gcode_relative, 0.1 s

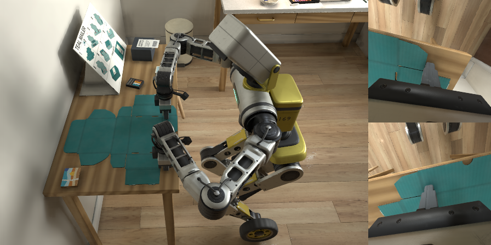R 385 -80 15, 0 1 -100, 1 100 1, 0. L 391 191 13, 1 0 -100, 1 100 0, 0. Base. Camera 357 860 985, -4 -68 -73, -100 6 0

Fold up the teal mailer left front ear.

T1 G91 G1 X0.0 Y0.0 Z0.0 A0.0 B0.0 C0.0 S0.5
T2 G91 G1 X-0.4 Y-1.3 Z0.5 A0.0 B0.0 C0.0 S1.3
